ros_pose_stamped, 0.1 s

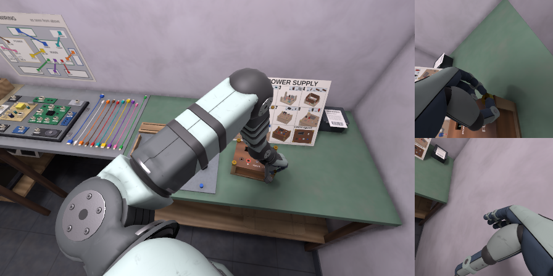R 332 -454 549, 0 0 -100, 100 0 0, 81, tips 13 -10 103, 18 89 104, 3 90 105, -11 90 102. L 548 113 85, -1 0 -100, -86 51 1, 4, tips 18 -27 90, 15 -52 91, 5 -37 57, -8 -35 51. Base. Head 43 52. Camera 108 50 763, 45 42 -79, 69 -73 0
right_pose: {position: {x: 0.3316, y: -0.4540, z: 0.5492}, orientation: {x: -0.707, y: -0.707, z: 0.000, w: 0.001}}
right_gripper: {position: 0.0806}
right_thumb: {thumb_x: 0.0125, thumb_y: -0.0103, thumb_z: 0.1033}
right_index: {index_x: 0.0178, index_y: 0.0890, index_z: 0.1043}
right_middle: {middle_x: 0.0033, middle_y: 0.0896, middle_z: 0.1053}
right_ring: {ring_x: -0.0105, ring_y: 0.0899, ring_z: 0.1022}
left_pose: {position: {x: 0.5480, y: 0.1131, z: 0.0846}, orientation: {x: 0.497, y: -0.868, z: -0.001, w: 0.004}}
left_gripper: {position: 0.0043}
left_thumb: {thumb_x: 0.0176, thumb_y: -0.0274, thumb_z: 0.0901}
left_index: {index_x: 0.0153, index_y: -0.0521, index_z: 0.0915}
left_middle: {middle_x: 0.0055, middle_y: -0.0365, middle_z: 0.0568}
left_ring: {ring_x: -0.0082, ring_y: -0.0348, ring_z: 0.0507}
base: {forward: 0.0000, left: 0.0000, turn_left: 0.000}
head: {pan: 0.757, tilt: 0.906}

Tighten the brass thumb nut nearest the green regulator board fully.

right_pose: {position: {x: 0.3319, y: -0.4543, z: 0.5491}, orientation: {x: -0.707, y: -0.707, z: 0.000, w: 0.001}}
left_pose: {position: {x: 0.5483, y: 0.1130, z: 0.0839}, orientation: {x: 0.451, y: -0.892, z: -0.002, w: 0.004}}
left_gripper: {position: 0.0000}
left_thumb: {thumb_x: 0.0146, thumb_y: -0.0404, thumb_z: 0.0841}
left_index: {index_x: 0.0173, index_y: -0.0391, index_z: 0.0845}
left_middle: {middle_x: 0.0054, middle_y: -0.0365, middle_z: 0.0575}
left_ring: {ring_x: -0.0082, ring_y: -0.0348, ring_z: 0.0497}
